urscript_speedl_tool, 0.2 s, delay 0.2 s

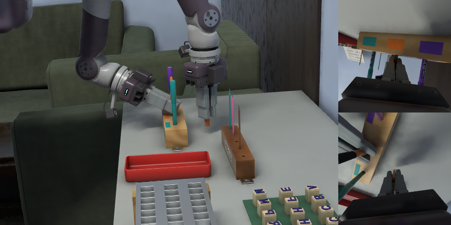R 65 409 1249, 0 100 0, 76 0 65, 11. L -13 398 1277, 86 43 -26, 29 0 96, 9. Base. Camera 466, -2 31 95, 100 6 0

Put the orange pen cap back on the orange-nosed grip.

speedl(in_tool([0.028, -0.009, -0.120, -0.01, 0.03, -0.70]), a=5) # right
rq_move(255) # right
speedl(in_tool([0.000, 0.000, 0.000, 0.00, 0.00, 0.00]), a=5) # left
rq_move(255) # left
set_base([0.000, 0.000, 0.00])
